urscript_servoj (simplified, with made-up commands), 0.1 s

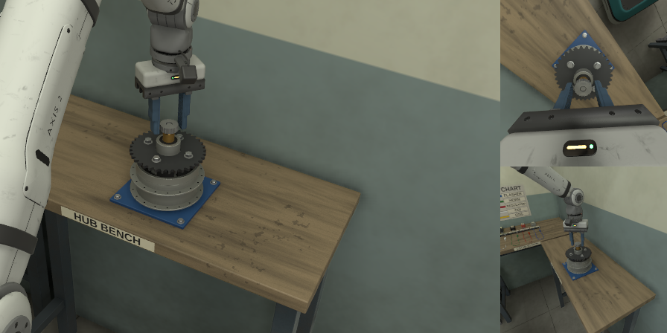R joints -25 44 84 0 52 -40, 622 261 981, 0 0 -100, -91 42 0, 42. Torso joints 566. Camera -81 -366 1581, 69 43 -59, 59 -80 11
servoj([-0.4357, 0.7607, 1.4655, -0.0017, 0.9153, -0.7056])
rq_move(159)
set_torso([0.566])

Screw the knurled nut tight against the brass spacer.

servoj([-0.4355, 0.7600, 1.4643, -0.0015, 0.9168, -1.1952])
